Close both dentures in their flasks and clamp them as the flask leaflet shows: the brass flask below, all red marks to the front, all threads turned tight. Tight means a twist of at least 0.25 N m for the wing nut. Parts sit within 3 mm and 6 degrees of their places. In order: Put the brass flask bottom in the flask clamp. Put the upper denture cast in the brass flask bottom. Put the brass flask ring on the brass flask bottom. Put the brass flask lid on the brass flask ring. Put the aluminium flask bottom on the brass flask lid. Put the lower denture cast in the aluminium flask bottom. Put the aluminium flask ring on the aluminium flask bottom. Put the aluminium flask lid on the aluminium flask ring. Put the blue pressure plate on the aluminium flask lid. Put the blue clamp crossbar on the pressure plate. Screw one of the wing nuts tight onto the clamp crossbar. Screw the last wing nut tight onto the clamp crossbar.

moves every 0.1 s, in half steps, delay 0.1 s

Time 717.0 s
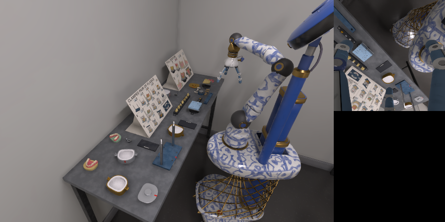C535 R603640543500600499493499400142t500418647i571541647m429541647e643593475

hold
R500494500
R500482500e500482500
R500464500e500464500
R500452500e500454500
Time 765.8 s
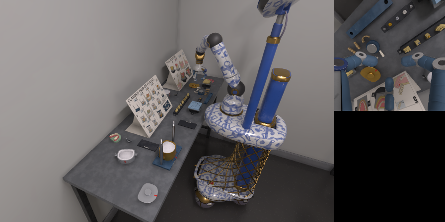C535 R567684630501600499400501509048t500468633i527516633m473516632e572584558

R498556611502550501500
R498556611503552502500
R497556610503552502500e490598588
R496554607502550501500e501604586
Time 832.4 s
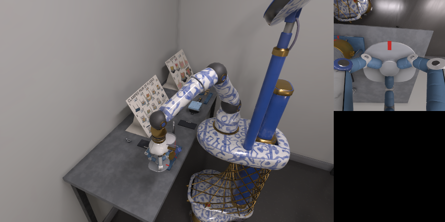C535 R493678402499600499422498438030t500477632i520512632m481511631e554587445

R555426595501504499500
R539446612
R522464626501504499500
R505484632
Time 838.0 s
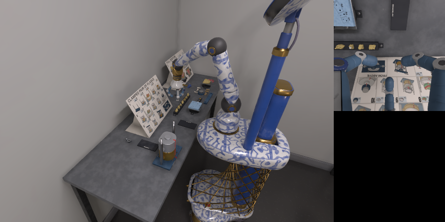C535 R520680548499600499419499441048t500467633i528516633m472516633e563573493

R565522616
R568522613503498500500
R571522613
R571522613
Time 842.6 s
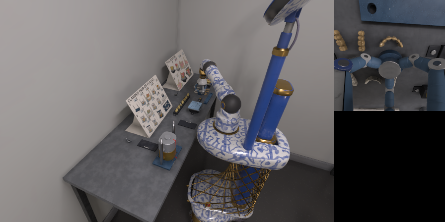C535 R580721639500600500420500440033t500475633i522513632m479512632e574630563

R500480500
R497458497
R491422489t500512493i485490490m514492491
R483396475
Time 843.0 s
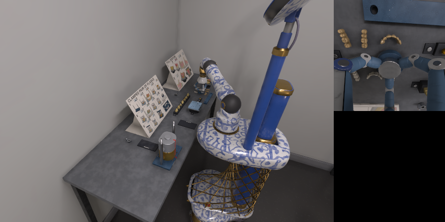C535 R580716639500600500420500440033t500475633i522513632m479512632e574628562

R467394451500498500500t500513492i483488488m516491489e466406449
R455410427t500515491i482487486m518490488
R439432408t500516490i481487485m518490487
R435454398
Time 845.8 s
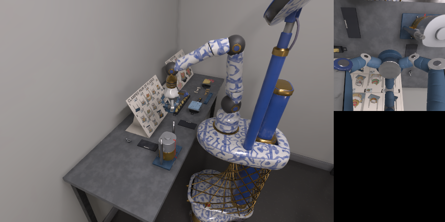C535 R507663487500600501420500440033t500475633i522513632m480512632e581568483

R488482373
R487496374
R488526393
R491556415e459512462
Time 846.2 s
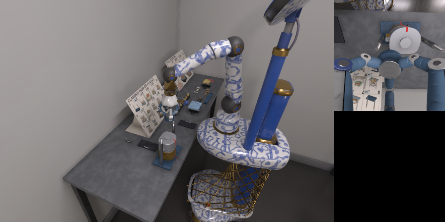C535 R504661461500600501420500440033t500475633i522513632m480512632e579568479

R494576449497500500500
R497582472
R497566492
R499540499
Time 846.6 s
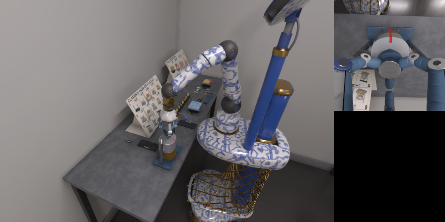C535 R503676451500600501420500440033t500475633i522513632m480512632e570571472

R500518503
hold
hold
hold
hold
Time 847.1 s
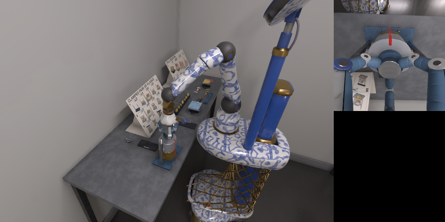C535 R503680451500600500420500440033t500475633i522513632m480512632e568572471

R499502501
R497506503t500516489i481486485m517490489
R497508503
R499508501
R500508500
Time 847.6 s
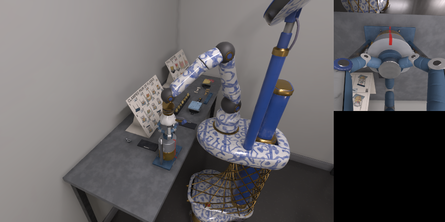C535 R502681452500600500420500440033t500475633i522513632m480512632e567572470

R501508499
R503508500
R501508501
R501508501
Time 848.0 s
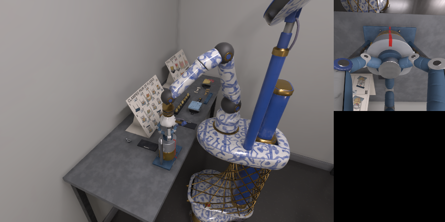C535 R502684451500600500420500440033t500475633i522513632m480512632e565573470

R500508500
R500498500
hold
hold
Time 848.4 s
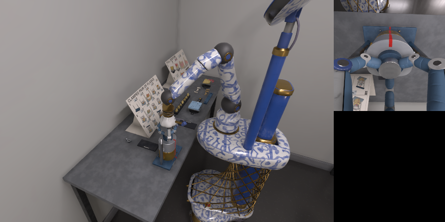C535 R502684452500600500420500440033t500475632i522513632m480512632e565573470

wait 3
Rt500511494i487490491m512493493
Rt500503499i496497499m503498499
Rt500499500i501500500m499500500
Rt500498500i501501500m499501500
Rt500498500i502501500m499501500
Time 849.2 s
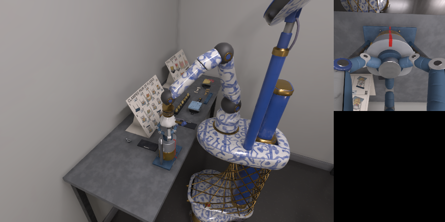C535 R502684452500600500420500440037t500474633i524514633m478513633e565573470

R501496499t500498500m498501500
R501480499t500497500i503501500m497502500
R501458501i502501499m498501499
R500430503t500494502i506503504m494503503
R500410506500502500500t500493505i506504506m492504506
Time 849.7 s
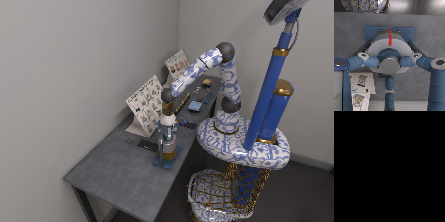C535 R502680451500600500420500440042t500471633i526515633m476515633e567572471

R503420520500512500500
R509448540500526500500
R516480572500546497500t500498502
R522504600500562497500t500499501
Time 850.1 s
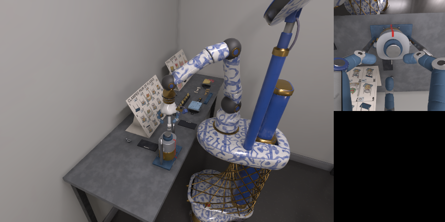C535 R503665456499600500415499448057t500464638i532519638m468518638e575569476

R524516617500574500500t500500499
R526516624500578500500t500500499
R527516629501582499500t500499500
R527518629501582499500t500499501
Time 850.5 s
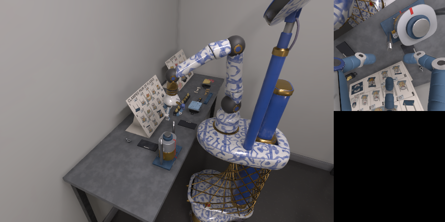C535 R508667478500600499400500494057t500464638i532519639m468519638e581568482

R526518624503580500500
R529518624501578499500
R529518627501580499500
R533518623501580499500
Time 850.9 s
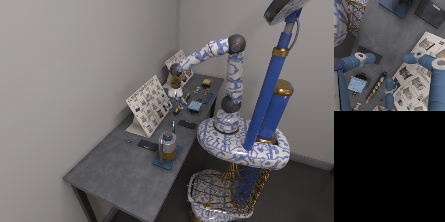C535 R514670504500600499414500551058t500463639i532519639m468519638e582568485

R544518620503580500500
R558518617503582500500
R568518610503582500500
R575518603501580499500
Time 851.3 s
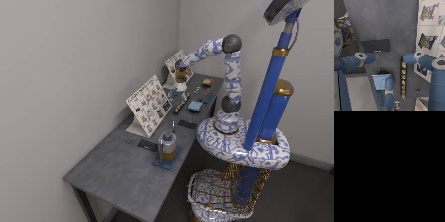C535 R524674529500600499456501590058t500463639i532519639m468519638e579568488

R578518603501580499500
R579518602501580499500e462510521
R579518602501580499500
R579518602501580499500
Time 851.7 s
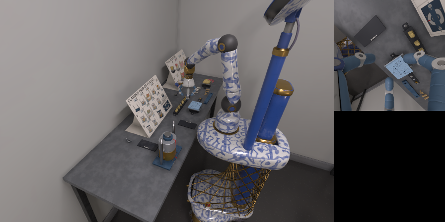C535 R540678550500600499513501599058t500463639i532519639m468519638e574570493

R581520606501580499500
R581518603503580497500
R579518602503578497500
R578518600503578500500
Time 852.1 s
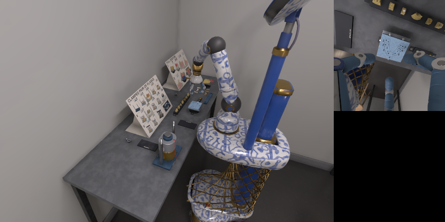C535 R557682571500600499566501575058t500463639i532519639m468519638e563575503

R581520603503580500500
R579520602501580499500
R579518602501580499500
R578518600503578500500
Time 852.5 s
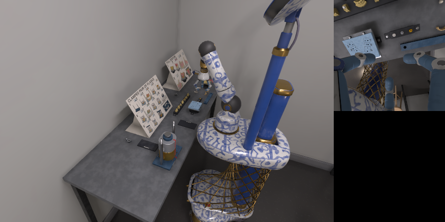C535 R574685592500600499596500527058t500463639i532519639m468519638e556586522

R575518597503576500500
R568520587503570500500
R554532571503556500500
R535548549503538500500
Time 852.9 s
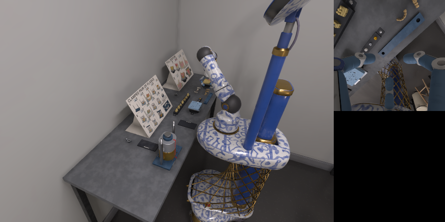C535 R590689611500600499596499473058t500463639i532519639m468519638e559600541

R517568528501520501500
R504580510
R499566501
R499542499501500499500
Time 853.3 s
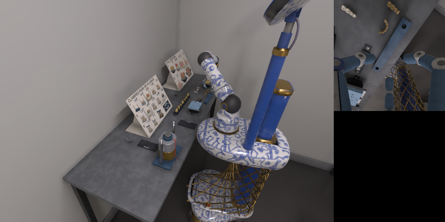C535 R595702618500600499590500456058t500463639i532519639m468519638e562611550

R500518500
R500506500
hold
R499500499
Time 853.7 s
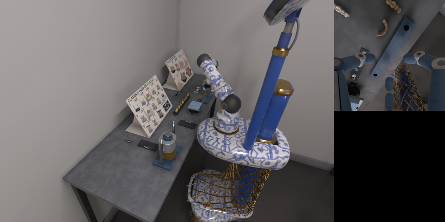C535 R595708618500600500590500455058t500463639i532519639m468519638e561613552

hold
R504508493e494504500
R510518487
R510532487500502500500
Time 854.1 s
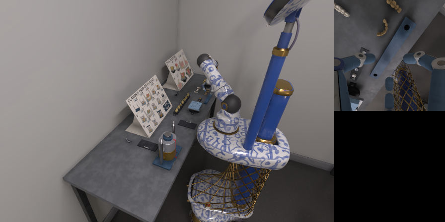C535 R595708618500600500590500456058t500463639i532519639m468519638e561613551

R507542490
R503552494
R501554499
R500544500
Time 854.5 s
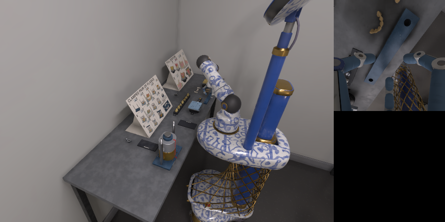C535 R596717616500600500589500455058t500463639i532519639m468519638e561616553

R500530500
R500516500
R500508500
R500510500500500500500
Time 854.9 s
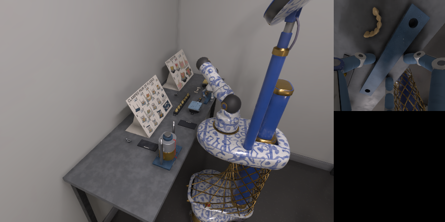C535 R597723616500600500589500455058t500463638i532519638m468519638e561620555

R500512500t500502499i498498497m503498497
R500514500t500505497i497497499m504498499
R501514499t500509497i489493496m511493496
Rt500515494i482489492m518489492
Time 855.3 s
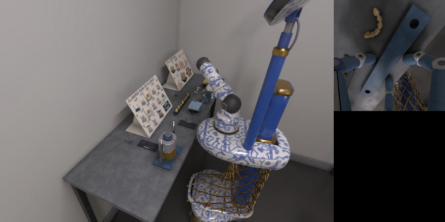C535 R596724616500600501589500455054t500465636i530518636m470517636e561620555

Rt500517492i477487488m523487488
R501506499i484490490m516491490
Rt500518490i488489488m513489488
Rt500520489i492488491m508488491
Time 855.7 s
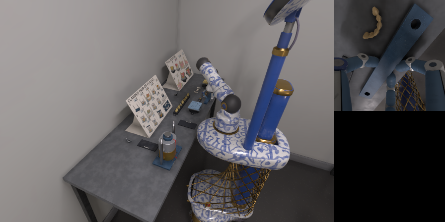C535 R596725616500600500589500455027t500471633i513512630m487512630e561620555

Rt500519490i494488492m506488492
Ri495487494m504487494
hold
R501498499
R500482500500500500500t500520489i497486493m503486493
R500458500
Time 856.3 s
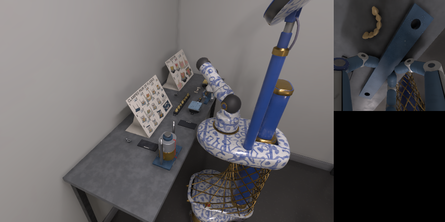C535 R596725616500600500589500455025t500471633i511512629m489512629e561621555

R499418501
R500386500i498486493m502485493
R499372499e496444465
R497378494t500520488i499485494m501485494
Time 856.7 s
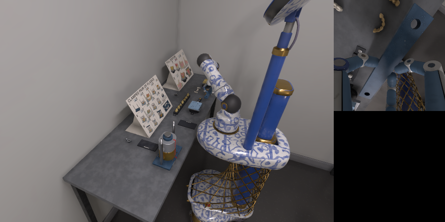C535 R596707616500600500589500455025t500471633i511512629m489512629e561613551

R483402480500498500500
R466426461500496500500
R443452432500496500500i500485495m500484495
R428470414499494499500
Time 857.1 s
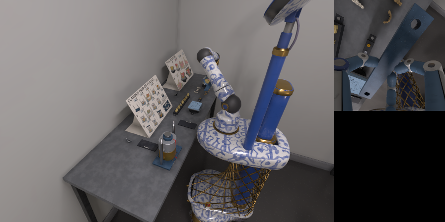C535 R591689610500600501590501456025t500471633i511512629m489512629e559602542

R419478403499494499500t500520487i501484495m499484495
R418480398497494500500
R418480398499494501500e473454397
R416480400499494501500
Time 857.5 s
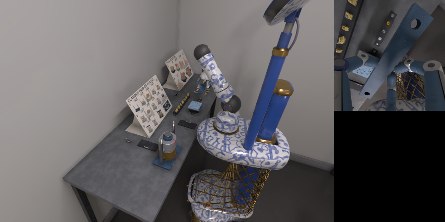C535 R575685590500600501592500460025t500471633i511512630m488512630e551590523

R416478400500494500500
R419478400499494499500
R418478398497494500500
R416480400497494500500
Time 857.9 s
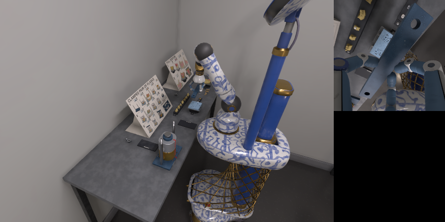C535 R558681570500600501593500464025t500471633i512512630m488512630e549581500

R416480400499494501500
R416480400499494501500t500521486i502484495m498484495e514492407
R416478400499494501500e511500409
R418480401499494499500e511504415
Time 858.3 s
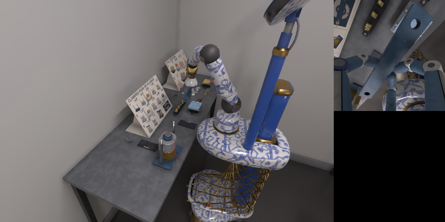C535 R541678549500600501595500468025t500471633i512512630m488512630e552578480

R418480398499492499500e515506419
R421480398499486501500e518508425
R425478394499466501500e532504436
R436480394499446501500
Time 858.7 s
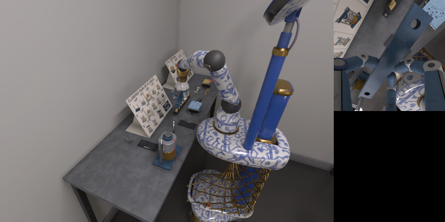C535 R524674529500600501597500476025t500471632i512512630m488512630e555579462

R453482403499428501500
R467484414499416501500
R477484424499412501500
R481486425499412499500
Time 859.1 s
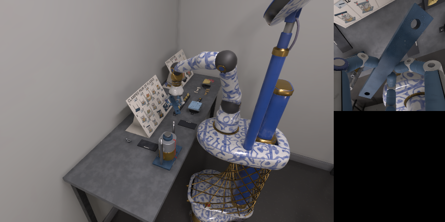C535 R515671509500600501596500529025t500471632i512512630m488512630e566577455

R483486427499412499500
R480486427499410501500
R480484427499412501500
R481486428500412500500e528484537
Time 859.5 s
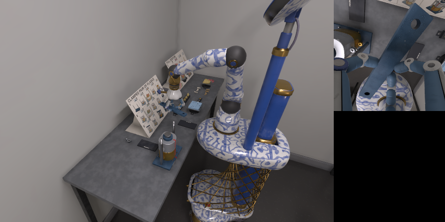C535 R511669494500600501559499581025t500471632i512512630m488512630e575573458

R483486427499412499500
R483486427497412500500
R483486427497412500500
R481486425499414501500
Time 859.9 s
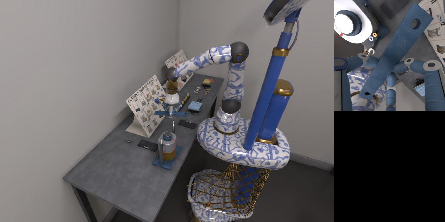C535 R507667479500600501500499600025t500471632i512512630m488512630e580570464

R481486425500412500500
R481486428499412499500
R483486429499412499500
R483488432497418500500
